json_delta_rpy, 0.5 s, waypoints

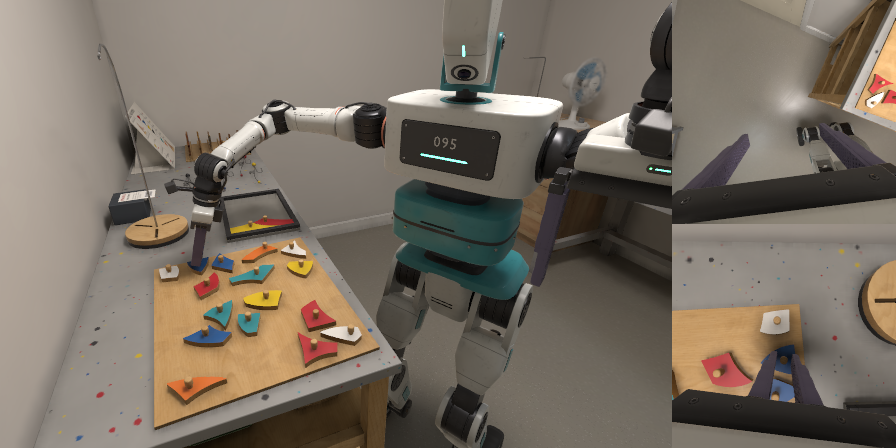R 433 -539 40, 23 -19 -96, -64 -77 0, 26. L 409 318 310, 0 0 -100, 0 -100 0, 128. Base. Camera 850 295 573, -69 -57 -46, -63 78 -2

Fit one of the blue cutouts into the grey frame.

{"right": {"position": {"x": 0.2, "y": 0.0, "z": 0.0}, "grip": 0.00}, "left": {"position": {"x": 0.2, "y": -0.3, "z": 0.1}}}
